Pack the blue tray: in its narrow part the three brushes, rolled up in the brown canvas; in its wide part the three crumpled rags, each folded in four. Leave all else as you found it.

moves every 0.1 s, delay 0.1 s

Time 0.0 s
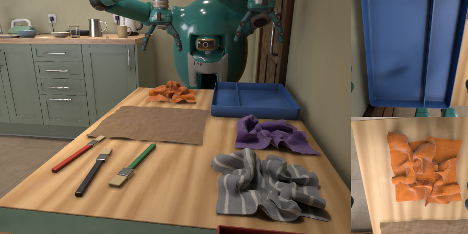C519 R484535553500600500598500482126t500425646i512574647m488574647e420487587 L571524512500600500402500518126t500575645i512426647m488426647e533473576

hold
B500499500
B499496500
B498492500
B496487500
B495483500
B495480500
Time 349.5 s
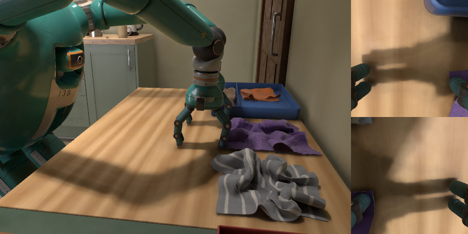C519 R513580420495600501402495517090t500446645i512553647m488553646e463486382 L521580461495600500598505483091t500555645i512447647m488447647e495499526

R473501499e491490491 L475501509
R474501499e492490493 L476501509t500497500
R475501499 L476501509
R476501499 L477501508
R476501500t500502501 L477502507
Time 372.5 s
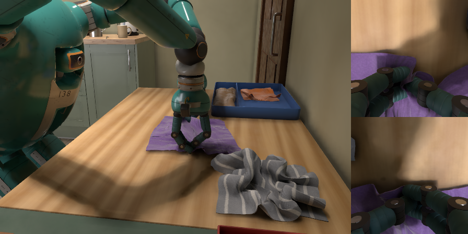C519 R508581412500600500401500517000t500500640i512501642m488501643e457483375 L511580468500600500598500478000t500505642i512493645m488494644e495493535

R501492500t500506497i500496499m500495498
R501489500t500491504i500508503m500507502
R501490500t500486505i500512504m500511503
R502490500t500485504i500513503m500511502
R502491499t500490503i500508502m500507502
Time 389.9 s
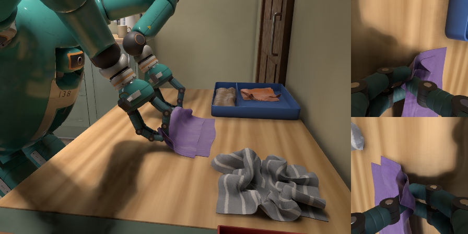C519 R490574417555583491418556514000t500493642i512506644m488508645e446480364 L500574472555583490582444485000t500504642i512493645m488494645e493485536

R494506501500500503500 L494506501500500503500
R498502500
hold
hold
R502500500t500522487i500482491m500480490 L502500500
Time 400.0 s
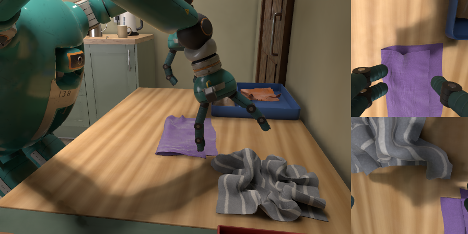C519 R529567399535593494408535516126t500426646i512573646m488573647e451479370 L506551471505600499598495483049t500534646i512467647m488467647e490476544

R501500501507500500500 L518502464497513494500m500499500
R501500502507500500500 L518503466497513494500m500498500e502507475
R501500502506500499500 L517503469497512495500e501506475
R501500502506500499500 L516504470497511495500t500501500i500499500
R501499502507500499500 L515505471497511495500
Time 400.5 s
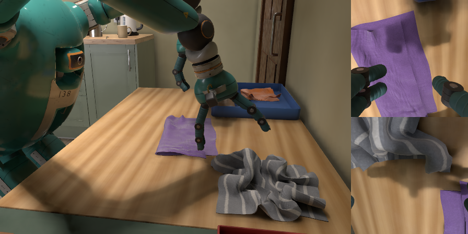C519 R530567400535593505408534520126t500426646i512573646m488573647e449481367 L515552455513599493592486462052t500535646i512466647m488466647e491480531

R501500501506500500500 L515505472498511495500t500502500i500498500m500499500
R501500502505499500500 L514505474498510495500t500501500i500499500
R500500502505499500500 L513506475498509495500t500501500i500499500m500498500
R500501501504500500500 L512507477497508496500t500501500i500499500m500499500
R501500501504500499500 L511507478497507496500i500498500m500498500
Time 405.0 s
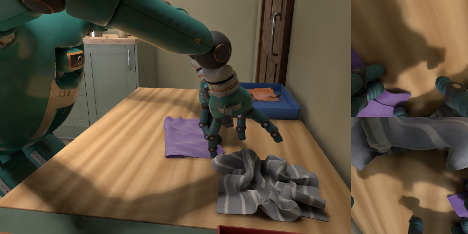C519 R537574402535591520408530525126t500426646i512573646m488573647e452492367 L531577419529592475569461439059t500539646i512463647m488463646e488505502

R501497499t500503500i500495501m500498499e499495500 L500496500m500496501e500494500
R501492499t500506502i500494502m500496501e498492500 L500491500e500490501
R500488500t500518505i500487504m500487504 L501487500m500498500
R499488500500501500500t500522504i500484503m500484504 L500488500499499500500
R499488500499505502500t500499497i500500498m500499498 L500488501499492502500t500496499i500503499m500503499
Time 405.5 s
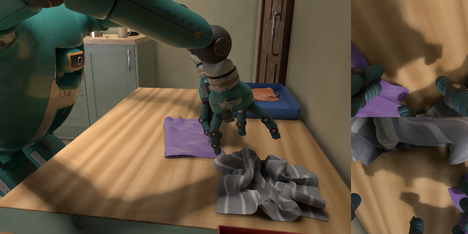C519 R537571402536591520408531525109t500438649i512563649m488565649e452490367 L531573419529592474569461439061t500539646i512463647m488459647e488502502

R499488502499508504500t500492496i500505497 L499488504500485504500t500499500i500501500m500503500
R497488504498510505500t500492496i500506497m500505497 L498488508500482505500t500497500i500502500m500502500
R494489504498511505500t500501500i500499500m500499500 L497488512499482505500t500500501i500500501m500503500
R492488505498511505500t500517502i500487501m500486502 L496488516499482505500m500502500
R491488506499510505500t500505499i500497499m500496499 L494488519500482505500m500501500
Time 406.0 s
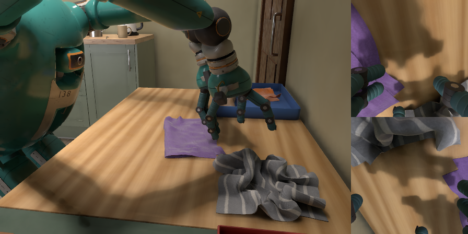C519 R535564403532594512411525539108t500437646i512562648m488563647e452484369 L530567424528594481586466461056t500537646i512464647m488463647e488497503

R491488507499510505500i500499499m500499499e502485509 L494488521500482505500i500501500m500501500e503484513
R489490507498511506500t500498499i500500499m500501499 L494488522500482505500t500499499e502482515
R489490508498511506500t500513501i500488501m500489501 L493489524500482505500m500502500
R490492508498510506500t500503500i500496500m500496500 L493489524499482505500m500501500
R491493507499510505500t500500499m500497499 L494491524499482505500t500496500i500503500m500503500
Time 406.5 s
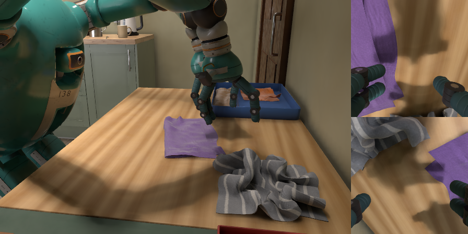C519 R530558406524597504419518555086t500449647i512552647m488553648e453477373 L527560436525596490596474492055t500536645i512464647m488464647e490489510

R491494507499510505500t500502500i500498500m500498500 L494491523500483505500t500499500i500502499m500502500
R492496506498511506500t500499499i500499499m500499499 L494492521500483506500t500496499i500504499m500504499
R494497505498511505500t500503500i500497500m500496500 L495494520499482506500t500499500i500501500m500501500
R496498505500510504500t500515499i500488499m500487499 L496497519500482505500t500501500
R497500504501510503500t500504500i500496500m500496500 L496498516500482505500t500501500e500494508
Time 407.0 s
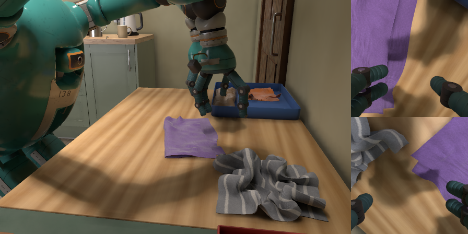C519 R526556410515599498430513570083t500449646i512549647m488549647e455473378 L523556448518598495595484525049t500533645i512467646m488467646e491485520

R497501504501510502500m500499500 L497499513500482504500t500501500m500501500
R496500504501510501500t500504500i500495500m500495500 L497499511499483503500i500501500m500501500
R496499504501510501500t500497500i500499500m500499500e501494505 L497500511499483502500t500497500i500503500m500503500
R497500504501510502500t500505500i500493500m500493500 L498500510499483502500t500501501i500501500m500501500
R497500504501510502500t500501500i500500499m500501500 L498500510499483502500t500497500i500503500m500503500
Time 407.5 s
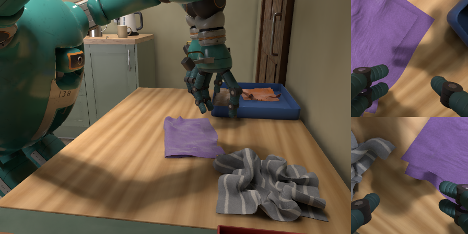C519 R524556412511599497444509582069t500455646i512542647m488542647e456472380 L522556454513599499583490555047t500533645i512468647m488468647e491482524

R497501503502511502500t500503500i500498500m500498500 L498501510499483502500t500500501i500500499m500501500
R497500503502511502500t500503500i500497500m500497500 L498500510499482502500t500499500i500499500m500499500
R497500504501510502500t500503500i500498500m500497500 L498500510499482502500i500499500m500499500
R498500504501510502500t500506500i500496500m500496500 L498500510499483502500e500497506
R498500504501510502500t500503500 L498500509499483502500t500499500i500501500m500501500e499495505
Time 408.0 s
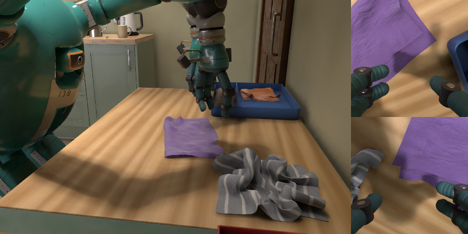C519 R522556414507600498460505592061t500460646i512538647m488538647e457472382 L520556460509600501561494579046t500532646i512469646m488469647e492482528

R498500503501510502500t500505499i500495500m500495500 L499499508499483502500
R498500502501510501500t500512498i500490499m500490499 L499500507499483503500
R499500503501510501500t500503500i500498500m500498500 L498500507499483503500
R499500503501510502500t500508499i500493499m500493499e502498505 L498501507499483502500t500499500m500501500
R499500503501510502500t500497501i500501501m500501501 L499500506499483502500i500501500
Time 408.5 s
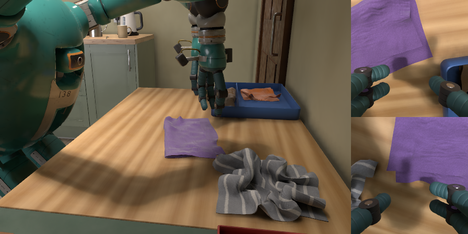C519 R521556415504600498479502598045t500469645i512531646m488531646e457472383 L519556464504600501533498594045t500531646i512469646m488469647e492480531

R499500503501510502500t500499500m500500501 L500500505499483503500
R500500502501510502500t500498501i500500501m500500501 L500500505499483503500
R500500502501510502500i500499500m500499500 L500500504499484502500e499496502
R500500501501506501500 L500500502500490501500
hold
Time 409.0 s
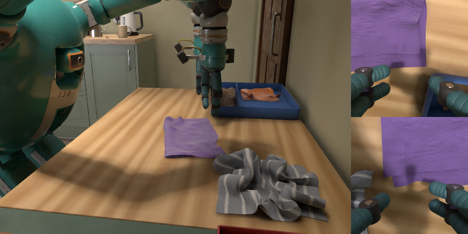C519 R521556417500600500497500600044t500469646i512530647m488530647e459471385 L519556467500600500504500600043t500531646i512470646m488470647e492480534

hold
R500500500500500500500
R500502500t500501500 L500502500499500500500
R502510501501499500500 L502510499
R505519501502498500500 L504518499498500500500t500499500m500501500
R506522501503498500500e507512502 L504522498498500500500i500501500
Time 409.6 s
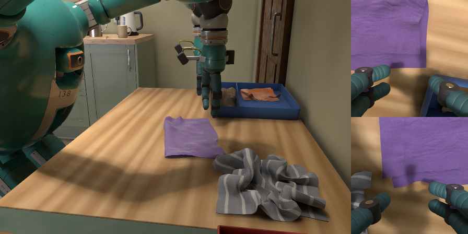C519 R521558417500600501497499600043t500469646i512530647m488530647e459473385 L519558466500600499502501600043t500531646i512470646m488470647e492480534

R505521501503498500500i500499500m500499500 L504521498497499500500
R504519501502498500500 L504520499
R504519501502498500500 L504520499498500500500t500499500
R504517501 L503517499t500499500
R503516501501499500500t500502500i500499500m500498500 L502516499499500500500t500501500
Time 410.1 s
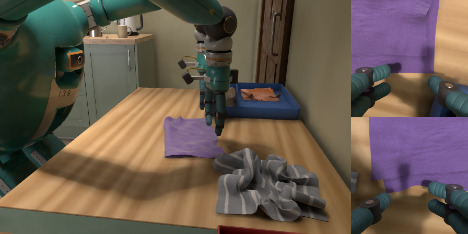C519 R524569417500600505493495600042t500470646i512529647m488529647e462480386 L522569465500600496502504600042t500530646i512471646m488471647e494487534

R502514501501499500500t500501500m500499500 L501514500499500500500t500501500
R501513500 L501513500
R500512500 L501512500
R500511500 L500511500e500502498
R500510500e503504503 L500510500
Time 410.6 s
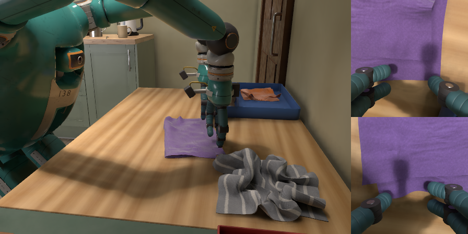C519 R525576418499600506492494599040t500471646i512528647m488528647e464485386 L522576465500600494502506600042t500530646i512471646m488471647e494492533

R500509500e502501504 L500508499
R501506500e501501502 L500507500
R500507500t500501500i500499500m500499500 L499507500t500497500i500503500m500503500
R500506501t500505499i500496499m500496499 L500505499t500494499i500504499m500504499
R500506502t500510498i500492498m500492498 L500505498t500497500i500503500m500503500
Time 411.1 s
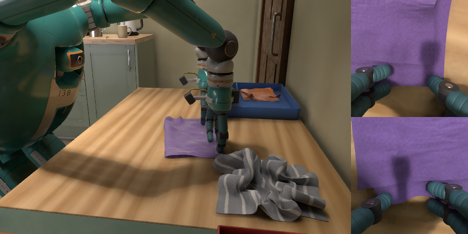C519 R525580418500600506492494599040t500471645i512528647m488528647e465486387 L522580465500600494502506600041t500529645i512471646m488471647e495493532

R499505503t500520494i500486496m500485496 L500505497t500495499i500504499m500504499
R499505503t500521493i500485496m500484496 L500504497499500500500t500487497i500511498m500511498
R500503503t500521492i500483495m500483495 L500504497t500497501i500504501m500504501
R500501502501500500500t500509497i500490498m500490497 L500503497t500499502i500502501m500503501
R500500502t500500503i500497501m500498501 L499502496t500497500i500503499m500503499
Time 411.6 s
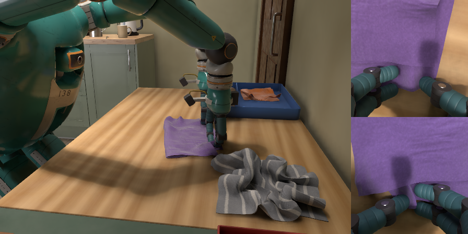C519 R525581419500600506492494599000t500494638i512511642m488510642e466487388 L522581464500600494502506600021t500519643i512480645m488480645e495494531

R500500502501500500500t500495504i500501502m500501502 L499503497499500500500t500483494i500514495m500514495
R500500502t500495504i500502502m500502502 L500504497t500472486i500523491m500522491
R500500502501500500500t500496503i500502502 L500502497498500500500t500475487i500521492m500521492
R500501503i500503502m500501501 L500499497t500483491
R499501502501500500500t500496502m500501501 L500499498t500486493i500513495m500512495
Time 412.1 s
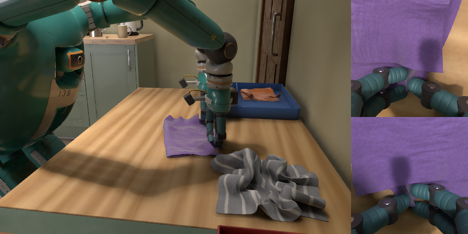C519 R524581420500600508492492599001t500492642i512510644m488510644e466487388 L522581462500600493502507600000t500507640i512491643m488491642e495494530

R499502502t500496502m500501501 Lt500489495i500511496m500510496
Ri500502501m500501501 Lt500492497i500509498m500507498
Rt500496502m500501501 Lt500495499i500506499m500505499
R500503500i500502501m500501501 Lt500496499i500504499m500504499
Lt500499500i500503499m500502500
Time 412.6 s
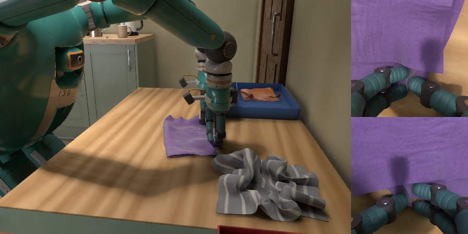C519 R524580421500600508492492599005t500490643i512512645m488512646e466487387 L522581462500600492502508600000t500507642i512491644m488491644e495494530

L501501500t500500501i500502500m500501500
Lt500502502i500500501m500500501
R500503500499500501500t500504499i500495499m500494498 Lt500493498i500507498m500507498
R500502500498500500500t500515493i500487494m500486493 L500501500502500500500t500482491i500515493m500516493
R500502500498500500500t500525486i500479490m500478489 L500501500503500500500t500475485i500522489m500522489
R500501500497500500500t500523485i500480490m500480489 L500501499503500500500
R500500500497500500500m500482491 L500500499502500500500
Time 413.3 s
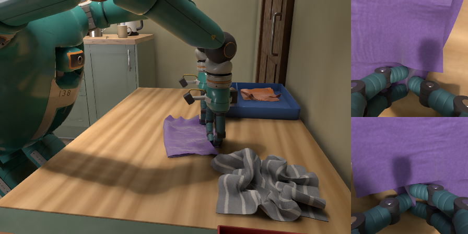C519 R524581421500600506492494599000t500495641i512508644m488506644e466487388 L522581462500600494502506600000t500507643i512491645m488492645e494494529

R500500500497500500500t500521486 L500500500503500500500t500476484i500523488
R500500500497500500500 L500500500503500500500m500521489
R500499500497500499500 L500500500503500500500
Rm500485492 L500500500
hold
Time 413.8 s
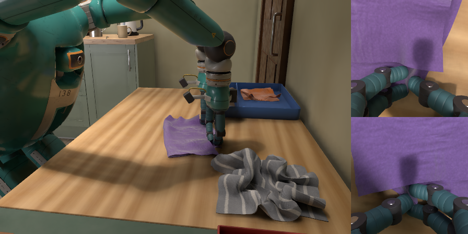C519 R524580421500600501492499600000t500496641i512507644m488502643e467486391 L522580462500600499502501600000t500506643i512491645m488492645e494494526

hold
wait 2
R500497500 L500497500
R499494500 L500493499
R499490499 L499490499
R499489499t500521486 L499489499
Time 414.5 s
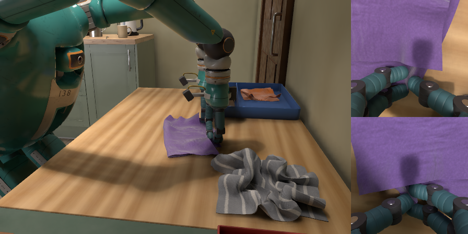C519 R524579421500600500492500600000t500496641i512507644m488502643e466485391 L522578462500600500502500600000t500506642i512491645m488492645e494493526

R500488499 L500488500
R499488499i500480490e498491501 L500487500
R499487499 L500486499
R499485500 L500485499500500499500
R498483500499501499500 L500482500500501498500
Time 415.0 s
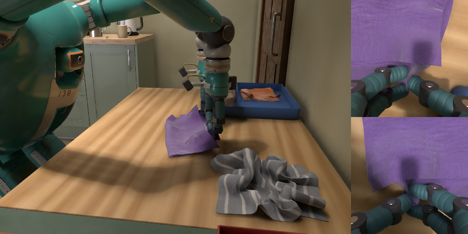C519 R524572420500600500492500600000t500496641i512507644m488502643e465480390 L522572461500600500502500600000t500506642i512491645m488492645e494490527

R498480500499502497500 L500480500500501498500
R497479499500503496500 L501479500499501497500
R497478499500504496500 L501478499499501496500e496483503
R497477499499504496500e489481498 L501478499500501496500e495481503
R497476500499504496500 L500477500500501495500
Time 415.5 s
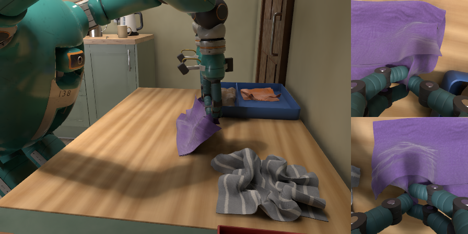C519 R523561420506600499497501600000t500496641i512507644m488502643e460473387 L523560461506600499503501600000t500506643i512491645m488492645e492483529

R497476500500504495500 L500476501499501495500
R497476500500504495500e488490489 L501475500499501495500
R496476499499504495500 L500477499500502495500
R496477499499504496500 L500477499500502495500
R496478500500503496500e489492492 L500478500499501496500
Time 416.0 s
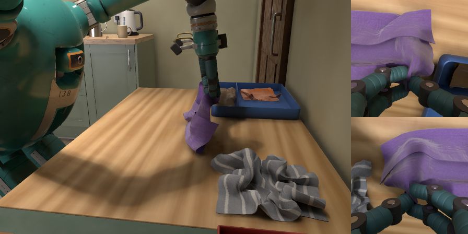C519 R521548420516599497504502600000t500496641i512507644m488502643e454465384 L523548461515599498506502600000t500506643i512491645m488492645e490475531

R496479501500503496500e490497489 L500478500499501497500
R496480499500503497500e490496491 L499480499500501497500
R496480499500502497500e490492495 L499480499500501496500
R495481500500502497500 L498481500500502497500
R494481501500502497500e491494494 L498481500500502497500
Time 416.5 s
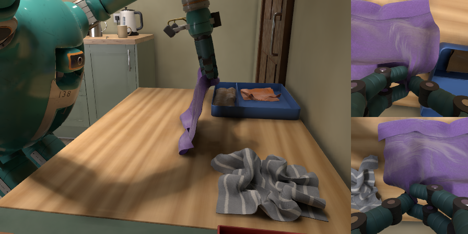C519 R519536420522597496509502600000t500496641i512507644m488502643e449461380 L523536461522597496508502600000t500506643i512491645m488492645e487469533

R494481501500502497500e492499491 L497482500500502497500
R494482500500502497500 L496481500500502497500
R493483500500502497500 L496482501500502497500e493487502
R493481501500502497500e491496494 L496482501500501497500
R493481501500502497500e493500492 L494482500500501497500
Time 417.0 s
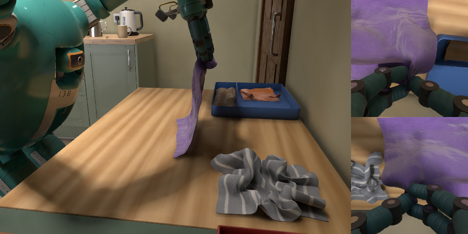C519 R515527420527596495513501599000t500496641i512507644m488502643e444459376 L521526461528596495512502599000t500506643i512491645m488492645e484463535

R493483500500502498500e493500493 L494482500501502497500
R492483501500502498500e493500494 L494483500501502497500
R491483501500501497500e494502493 L494483501500502498500
R491483501500501497500e495504492 L494483501500502498500
R492485501500502498500e496504493 L494484501500502498500
